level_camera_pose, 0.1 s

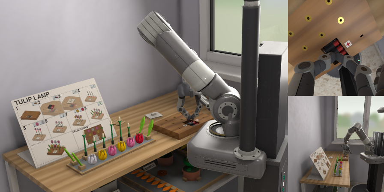R 183 738 1789, 4 100 4, 100 -5 6, 0, tips 0 -12 176, 30 115 165, 0 7 178, -30 116 165. Base. Camera 1608, -2 33 94, 100 6 0
R546685697504600504600495506000t500500500i500500500m500500500r500500500 B500500500

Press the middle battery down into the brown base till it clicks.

R546685697504600505597495522000t500503499i500498502m500494498r500499501
